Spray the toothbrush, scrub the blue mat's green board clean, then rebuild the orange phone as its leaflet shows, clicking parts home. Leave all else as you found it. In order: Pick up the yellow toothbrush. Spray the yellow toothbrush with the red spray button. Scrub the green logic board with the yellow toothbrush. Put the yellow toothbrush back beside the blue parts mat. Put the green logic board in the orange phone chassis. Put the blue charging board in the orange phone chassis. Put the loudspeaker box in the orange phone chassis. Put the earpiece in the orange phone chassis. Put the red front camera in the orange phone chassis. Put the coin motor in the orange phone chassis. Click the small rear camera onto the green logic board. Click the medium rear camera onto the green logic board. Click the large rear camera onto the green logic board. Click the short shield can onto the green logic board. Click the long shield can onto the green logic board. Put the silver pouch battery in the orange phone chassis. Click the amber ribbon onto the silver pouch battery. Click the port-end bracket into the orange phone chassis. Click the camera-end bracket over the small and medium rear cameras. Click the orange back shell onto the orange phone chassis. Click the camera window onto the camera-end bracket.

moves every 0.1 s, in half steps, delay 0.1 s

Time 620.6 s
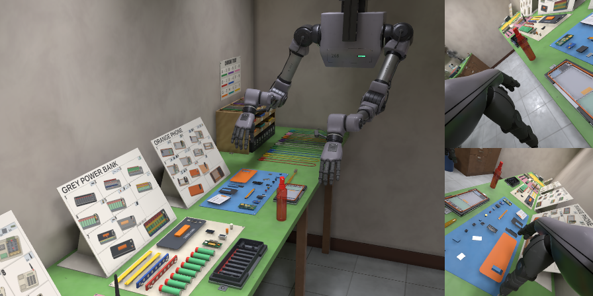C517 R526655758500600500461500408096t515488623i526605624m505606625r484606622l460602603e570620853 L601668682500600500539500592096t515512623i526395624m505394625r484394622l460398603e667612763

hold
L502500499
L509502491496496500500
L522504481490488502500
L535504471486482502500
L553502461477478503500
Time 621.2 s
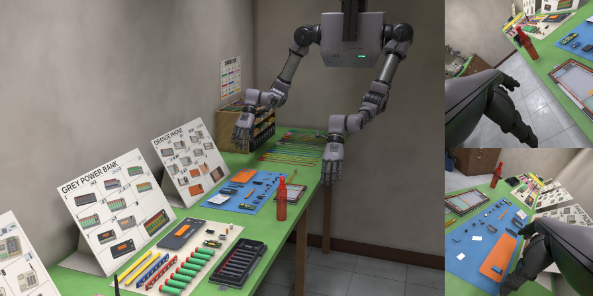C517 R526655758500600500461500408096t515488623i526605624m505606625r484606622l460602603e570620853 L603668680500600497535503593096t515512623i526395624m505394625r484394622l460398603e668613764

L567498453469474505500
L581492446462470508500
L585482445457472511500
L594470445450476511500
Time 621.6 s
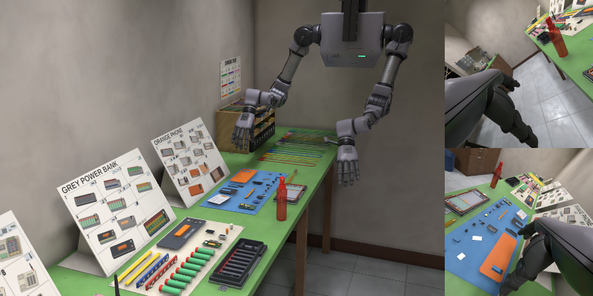C517 R526655759500600500461500408096t515488623i526605624m505606625r484606622l460602603e570620853 L616668669498597476517524596096t515512623i526395624m505394625r484394622l460398603e675617767

L597454452443482514500
L596440464439490516500
L584428482439502516500
L570422500443516514500
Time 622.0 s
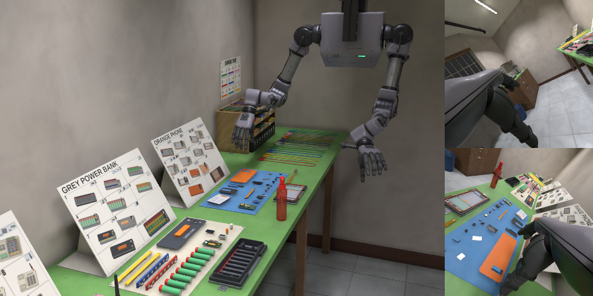C517 R526655758500600500461500408096t515488623i526605624m505606625r484606622l460602603e570620853 L636658658493580440500560580096t515512623i526395624m505394625r484394622l460398603e686623775

L557420521447528513500
L542426540455538507500
L526438558468546501500e567510551
L519454572480552494500e568504551
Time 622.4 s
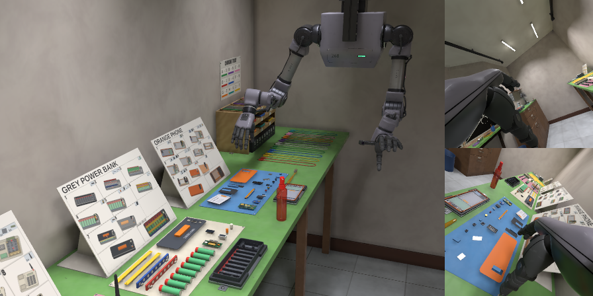C517 R526655758500600500461500408096t515488623i526605624m505606625r484606622l460602603e570620853 L648641660474551418506586552096t515512623i526395624m505394625r484394622l460398603e700627785

L517470582494554487500
L515486588507550482500
L519502588516542477500
L528512584522534475500
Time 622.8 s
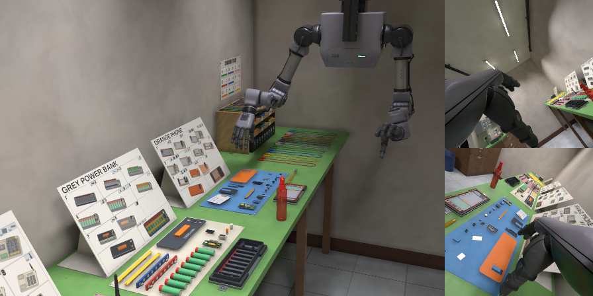C517 R526655759500600500461500408096t515488623i526605624m505606625r484606622l460602603e569620853 L650634678449550430530587540096t515512623i526395624m505394625r484394622l460398603e714627795

L536516576527526473500
L543518568529518472500
L544516559528508474500
L543514549525502478500
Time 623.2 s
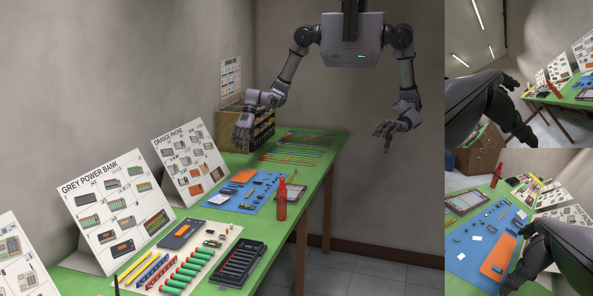C517 R526655758500600500461500408096t515488623i526605624m505606625r484606622l460602603e569620853 L658638695449571452554570546096t515512623i526395624m505394625r484394622l460398603e726625803

L536510537521500482500
L532506527517498484500
L524502520510498489500
L514502511506498493500
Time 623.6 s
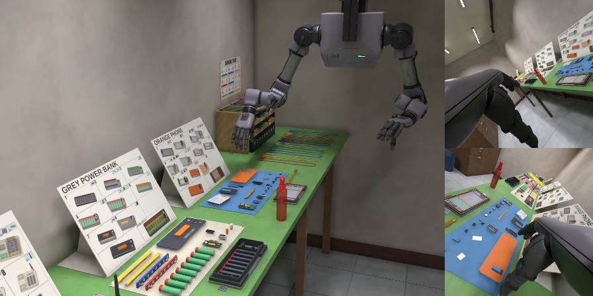C517 R526655758500600500461500408096t515488623i526605624m505606625r484606622l460602603e570620853 L667641704460584465563554556096t515512623i526395624m505394625r484394622l460398603e733622808

L506500504
hold
hold
hold
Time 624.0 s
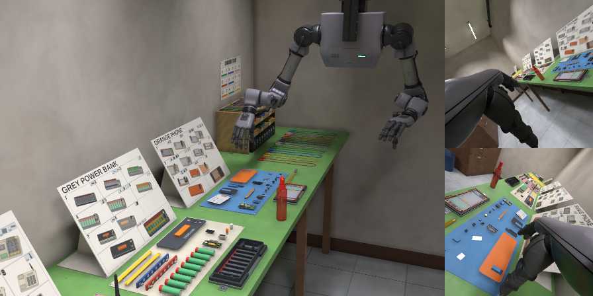C517 R526655758500600500461500408096t515488623i526605624m505606625r484606622l460602603e570620853 L669641706463586466564550558096t515512623i526395624m505394625r484394622l460398603e734622808

Rm500495500r500499500
Rm500471496r502482501l501495503
Rm500447477r504452489l507468506
Ri500499500m500448460r505439461l512441488
Rm500470456r503458450l511446461
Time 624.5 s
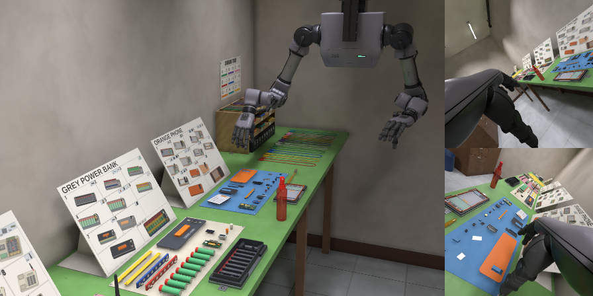C517 R526655758500600500461500408093t515488623i526605624m505586623r485594623l461598605e570620853 L669641706463586466564550558096t515512623i526395624m505394625r484394622l460398603e734622808

Rm500490472r501484458l505472452
Ri500501500m500499489
Rm500499497l500499491
Rt500501500i499494501l500500497
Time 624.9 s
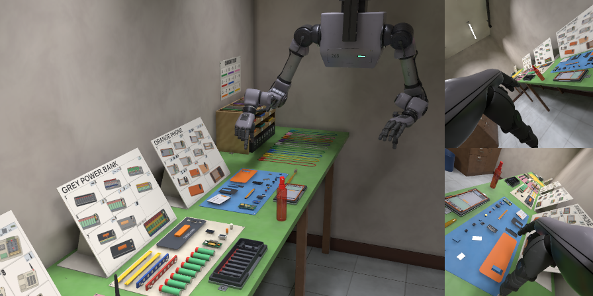C517 R526655758500600500461500408072t515488623i526605624m505544575r489540568l473538562e570620853 L669641706463586466564550558096t515512623i526395624m505394625r484394622l460398603e734622808

R507504497500494500500t500504501i499490501 L498502490502498499500
R516508493500486500500t500508501i499489500 L493502479502496499500
R529514487500478500500t500510501i499490499 L488502464500494500500
R537520486500470500500t500511501i499490495 L485504452500492500500
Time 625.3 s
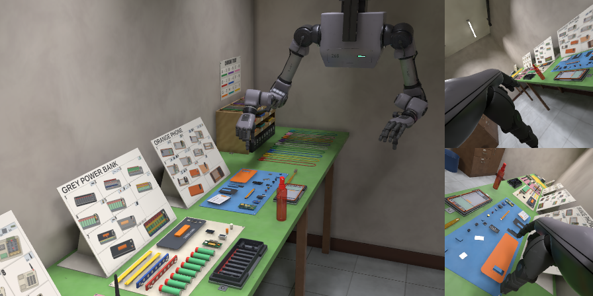C517 R527656758500600500464500407065t515490624i525597626m505543575r489540566l473538560e570621853 L668641704463587467564549559096t515512623i526395624m505394625r484394622l460398603e732623807

R543524483500466500500t500510497i499490490 L487506447501492497500
R542524481499464498500t500511491i499491487 L485506446501492497500
R545524482499464498500t500510487i499491490 L484504444501490497500
R543522483500464500500t500510487i499491494 L484504444502490499500
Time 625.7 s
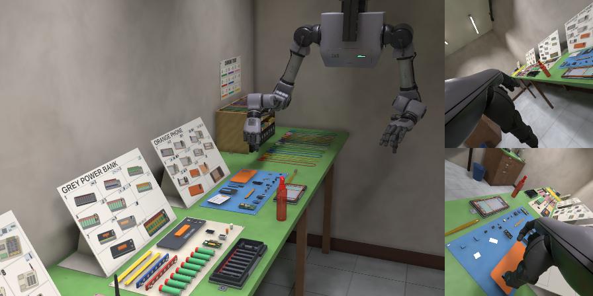C517 R537661754500600500489500401040t515507621i524580615m505543574r489540566l473538559e575623850 L665642693466587465561549563096t515512623i526395624m505394625r484394622l460398603e723626799

R542522481500464500500t500510492i499490498 L484506444502492499500
R544524481499464498500t500510496 L485506441501492497500
R542522481499466498500t500508499i499495500 L485504446501490497500
R543524483500464500500i499495500 L485504446501490497500
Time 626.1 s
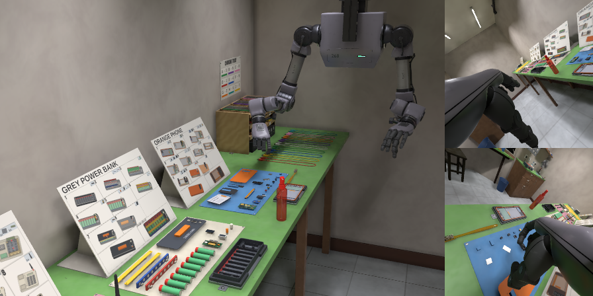C517 R546666750500600500516500401021t515520609i523569610m505543574r489540566l473538559e579625844 L662644680469588465557547567096t515512623i526395624m505394625r484394622l460398603e714627789

R545524482500464500500t500502500 L484504444502490499500
R545524482500464500500t500501500i500498500 L483504442502490499500
R545524482502464499500t500502500 L484506444501492497500
R543522483500464500500t500503500 L485506446501492497500
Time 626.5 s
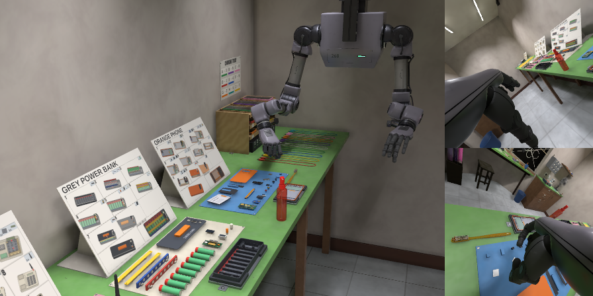C517 R555671747500600500541500409014t516525608i522564610m505543574r489540566l473538559e584626837 L658645668472589464552545572096t515512623i526395624m505394625r484394622l460398603e705626779

R544522481499464498500t500501499i500498499 L484506444501490497500
R544522481499466498500t501504499i500495498m500500498r500500498l500500499 L484506444501490497500
R543522483500466500500t500502500i500501500m500501500r500501500l500500501 L485504446502492499500
R543524483502464499500i500502501r500500501l500500501 L486504445502492499500
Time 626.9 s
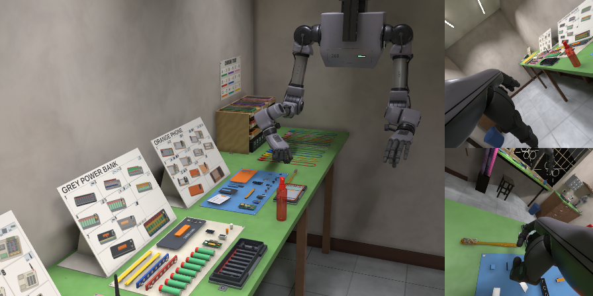C517 R565676743500600499563499423010t516527608i522562609m505543574r489540566l473538559e588626828 L655646656476590464548543576096t515512623i526395624m505394625r484394622l460398603e698623769

R541530484502466499500m500500501r500500501 L485504447501490497500
R537534484500470500500 L485504452499492498500
R525536491500480500500 L488504464500494500500
R511534495 L494504476500496500500
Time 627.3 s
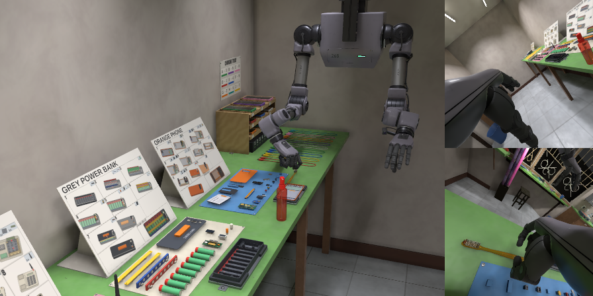C517 R572681740500600500579500439010t516529608i522564610m505544574r489540566l473538560e592625819 L652647646479591463545542579096t515512623i526395624m505394625r484394622l460398603e692619759

R502526499 L494502487
R501516502 L497500493499498498500
hold
hold
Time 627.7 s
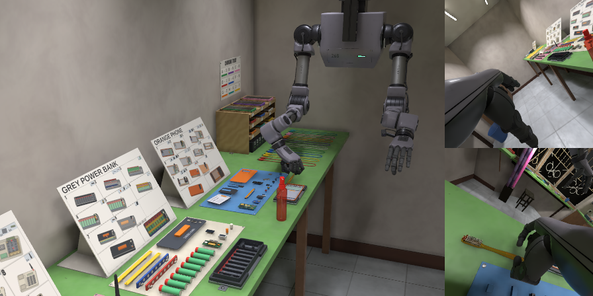C517 R575688739500600500583500444010t516529608i522564610m505544574r489540566l473538560e593624817 L651648641480591463543542580096t515512623i526395624m505394625r484394622l460398603e690617756

hold
hold
R499504498
R497510499
R497512499
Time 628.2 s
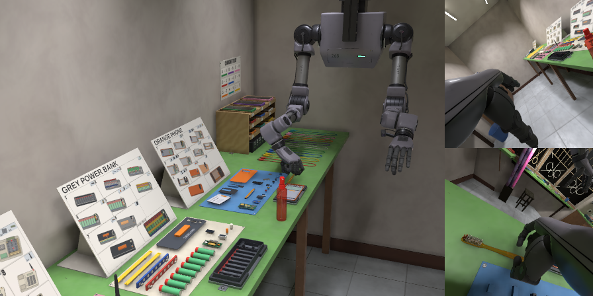C517 R575688739500600500582500443010t516529608i522564610m505544574r489540566l473538560e593624817 L651648641481591463543542580096t515512623i526395624m505394625r484394622l460398603e690617756

R499510498
R499510498
R499510498
R497512499
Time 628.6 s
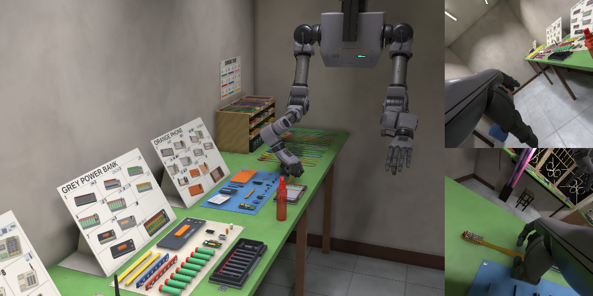C517 R574691738500600500582500443010t516529608i522564610m505544574r489540566l473538560e592624816 L651648641481591463543542580096t515512623i526395624m505394625r484394622l460398603e690617756

R499512498
R499512498
R500512500
R500512500
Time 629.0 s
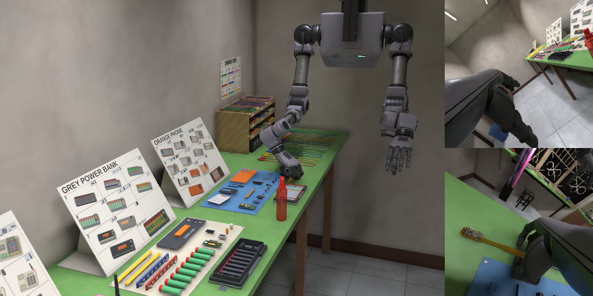C517 R574693738500600500582500443010t516529608i522564610m505544574r489540566l473538560e592624815 L651648641481591463543542580096t515512623i526395624m505394625r484394622l460398603e690617756

R500500500
Rt499499501
R501500502
hold
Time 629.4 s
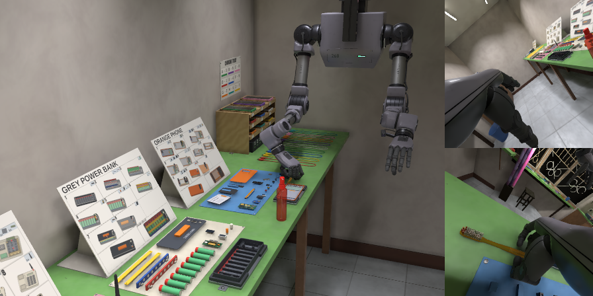C517 R574693738500600500582500443010t516529608i522564610m505544574r489540566l473538560e592624815 L651648641481591463543542580096t515512623i526395624m505394625r484394622l460398603e690617756

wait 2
Rt500502500i500498500
Rt500505500i500495500
hold
Ri500495500
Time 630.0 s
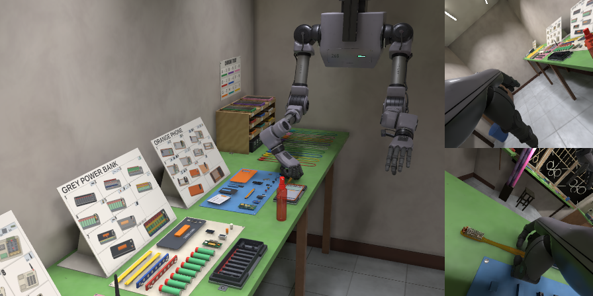C517 R574693738500600500582500443005t515532608i522561610m505544574r489540566l473538560e592624815 L651648641481591463543542580096t515512623i526395624m505394625r484394622l460398603e690617756

Rt500502500i500495500
Rt500502500i500495500
Rt500503500i500497500
R500502500t500500499i500499499m500500499l500500499
Rt501503498i500497497m500500497r500500498l500500498
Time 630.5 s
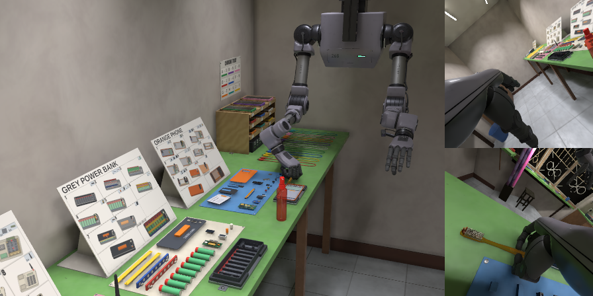C517 R574693738500600500582500443000t515534609i522556610m505543574r489540566l473538560e592624815 L651648641481591463543542580096t515512623i526395624m505394625r484394622l460398603e690617756

Rr500500497l500500497
Rt501504499i500496499m500500497r500500497
Ri500495499m500500497r500500497l500500498
Rt501505498i500495498m500500497r500500497l500500498
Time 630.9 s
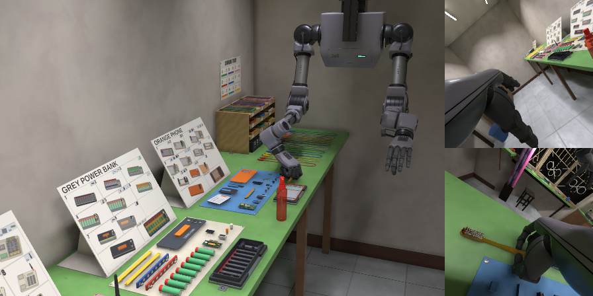C517 R574693738500600500582500443000t516535608i522555609m505544571r489540563l473538557e592624815 L651648641481591463543542580096t515512623i526395624m505394625r484394622l460398603e690617756

Rt501504499i500496498m500500497l500500498
hold
R500498500r500501499l500501499
R500486500
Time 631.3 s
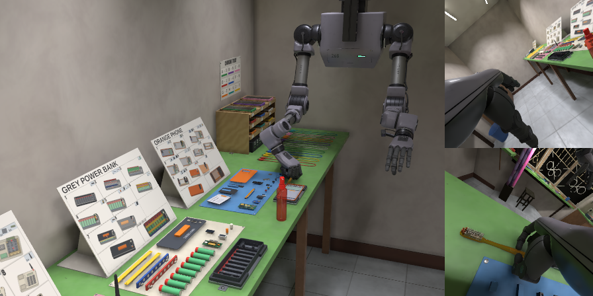C517 R574693738500600500582500443000t516534608i522555610m505544567r489540561l473538555e592624815 L651648641481591463543542580096t515512623i526395624m505394625r484394622l460398603e690617756

R500470500
R500454500t501506498i500495498m500501499r500501499l500501499
R500450500500498500500t501507497i500494497m500501498r500501498l500501498
R500460500
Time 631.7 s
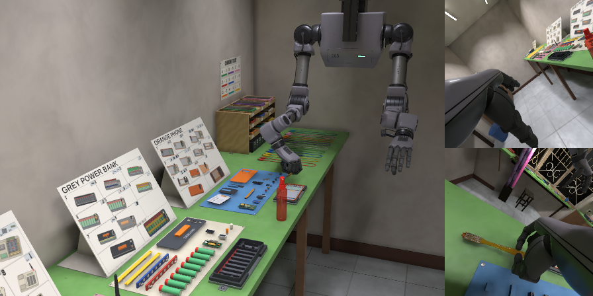C517 R574686738500600500583500444000t516535609i522554609m505544567r488542559l473539554e592624816 L651648641481591463543542580096t515512623i526395624m505394625r484394622l460398603e690617756

R500474500500500500500t501508496i500494497m500500497r500501498l500501498
R500484500
R502492499
hold
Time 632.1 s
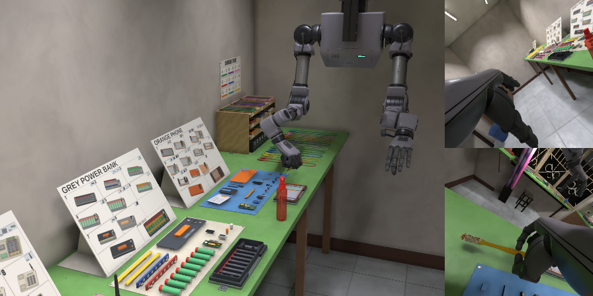C517 R574681738500600500583500444000t515535609i521554609m505544564r488543557l472540552e593625817 L651648641481591463543542580096t515512623i526395624m505394625r484394622l460398603e690617756

R500500500
hold
Rm500501499r500500499l500500499
hold
B504504496
B509509490
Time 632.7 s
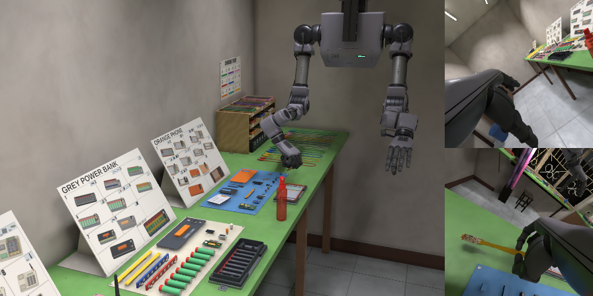C517 R574681738500600500583500444000t515535609i521554609m505545563r488543556l472540551e593624817 L651648641481591463543542580096t515512623i526395624m505394625r484394622l460398603e690617756

B515515484
B520521479
B526527473
B531531468
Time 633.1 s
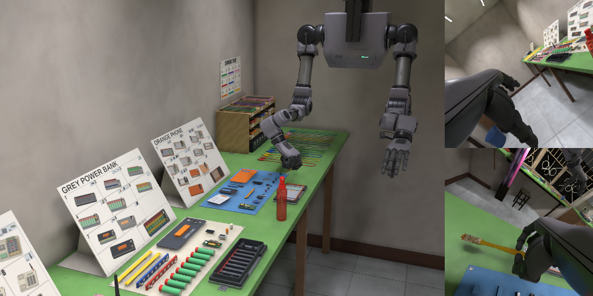C517 R573681735500600500580500440000t515535609i521554609m505545563r488543556l472540551e595625813 L646648634479591464546542578096t515512623i526395624m505394625r484394622l460398603e690617747

B535535464
B539539460
B544543455
B547545452
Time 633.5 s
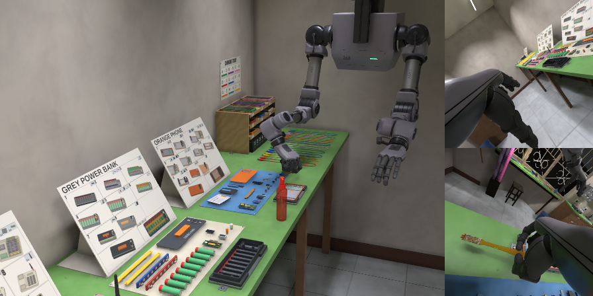C517 R571681723500600500572500431000t515535609i521554609m505545563r488543556l472540551e602625800 L631648615475591466555542572096t515512623i526395624m505394625r484394622l460398603e689617725

B549548449
B550548449
B552550447
B552550447
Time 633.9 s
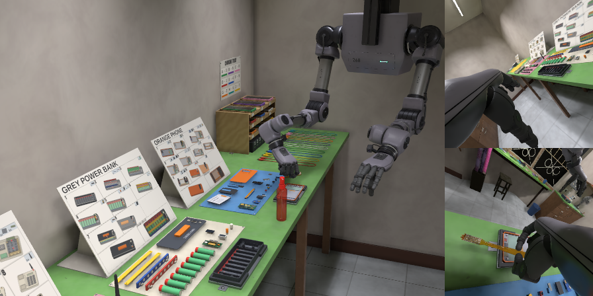C517 R566681709500600500561500421000t515535609i521554609m505545563r488543556l472540551e608625781 L609648593470591471566542563096t515512623i526395624m505394625r484394622l460398603e683617694

B551549448
B550549448
B549548449
B547546451
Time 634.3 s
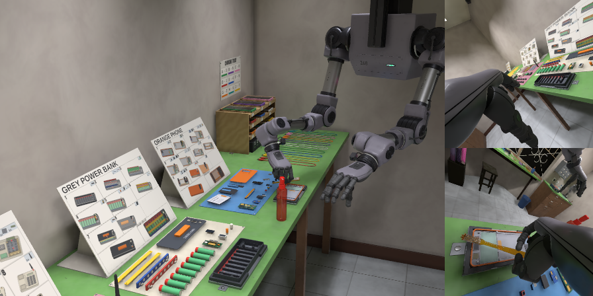C517 R559681696500600500548500412000t515535609i521554609m505545563r488543556l472540551e611625761 L583648575466591476574542552096t515512623i526395624m505394625r484394622l460398603e672617663

B544543455
B540539460
B535535464
B531531467
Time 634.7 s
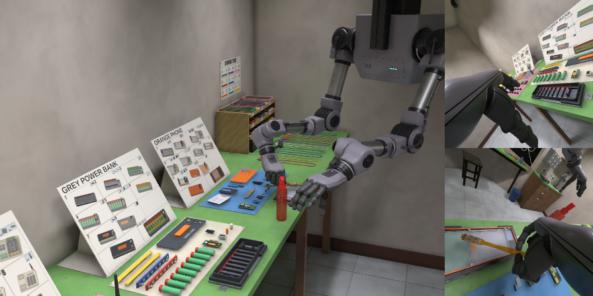C517 R552681686500600500536500407000t515535609i521554609m505545563r488543556l472540551e612624742 L560648562463591480581542542096t515512623i526395624m505394625r484394622l460398603e659617637

R501500502 B526527472
B521521478
B515515484
B510510489
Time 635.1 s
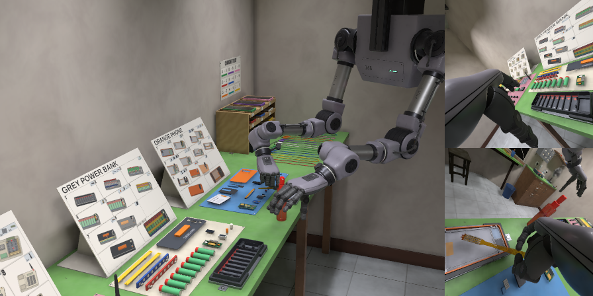C517 R546681680500600500529500404000t515535609i521554609m505545563r488543556l472540551e611624731 L545647557462591483584542535096t515512623i526395624m505394625r484394622l460398603e649617623

B505505495
Rt502509495i500495498
hold
hold
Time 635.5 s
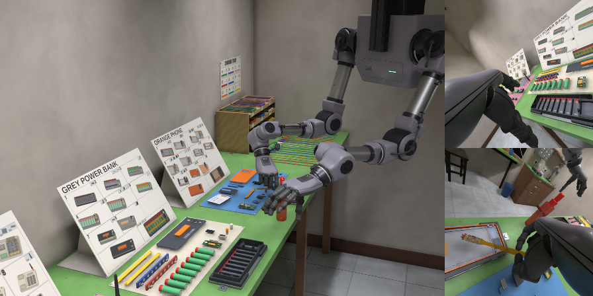C517 R545681680500600500528500404000t515535609i521554609m505545563r488543556l472540551e610624729 L542648556461591484584542534096t515512623i526395624m505394625r484394622l460398603e646617619

hold
R493492490497500499500 L497502508500506500500
R484484479493498499500 L496504519500514500500
R473476464489496496500 L492506532500524500500
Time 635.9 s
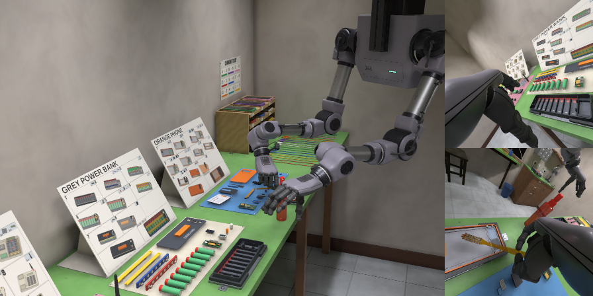C517 R545680679500600499528499404000t515535609i521554610m505545563r488543556l472540551e610624728 L542648557461591484585542533096t515512623i526395624m505394625r484394622l460398603e646617620

R467468456487496495500 L489508540500530500500
R463464451484496494500 L489508544500534500500
R462464449482496495500 L488508547502536499500
R461464447482496495500 L486508548503536501500
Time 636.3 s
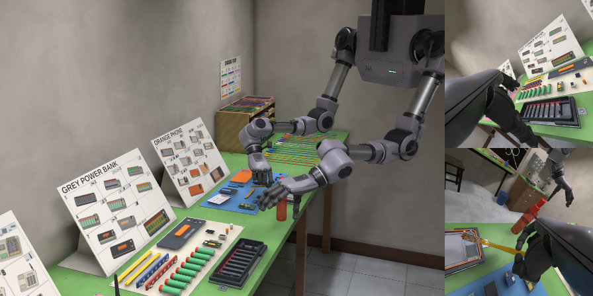C517 R538673668504599488531488406000t515535609i521554610m505545563r488543556l472540551e601621724 L540650566459591493590542512096t515512623i526395624m505394625r484394622l460398603e647617619

R461462447482496495500 L486508548503536501500
R461462447482496495500 L487508550502538499500
R462462449482496495500 L486508548502538499500
R462464449483496492500 L488508547503536501500
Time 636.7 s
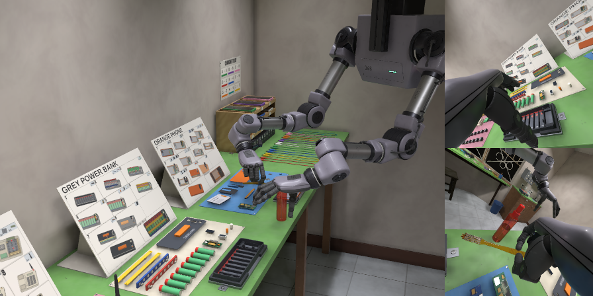C517 R531666658508597478533476408000t515535609i521554610m505545562r488543556l472540551e590614718 L538651576458591503591542491096t515512623i526395624m505394625r484394622l460398603e645615616

R462464449484496494500 L487506545501536502500
R463466451484496494500 L487506545500534500500
R467470456485498496500 L487506541502530499500
R475478468490498498500 L491504530502522499500
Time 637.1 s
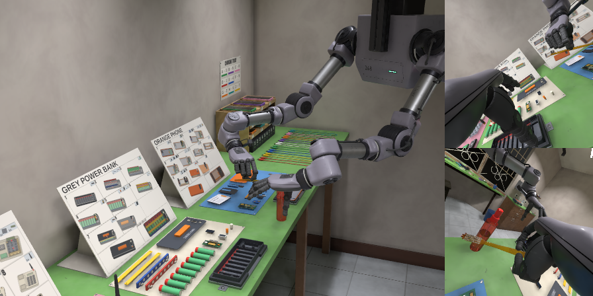C517 R522658645515593465534462414000t515535609i521554610m505545562r488543556l472540551e577602712 L535653587461591515584542466096t515512623i526395624m505394625r484394622l460398603e640612614

R486486478493498499500 L496504521502516499500
R492490486 L497502512500510500500
R496496495497500499500 L498502505
R499498498 L501500502500502500500
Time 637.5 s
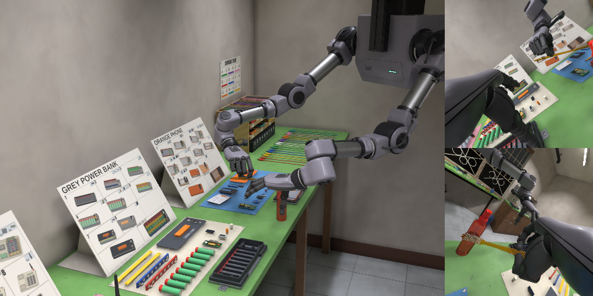C517 R519655641516591461534458416000t515535609i521554610m505545562r488543556l472540551e569591708 L534654591462591519580542458096t515512623i526395624m505394625r484394622l460398603e636609613

L501500502
hold
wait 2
Lm500501500
Lm500515500r501508501l500501501
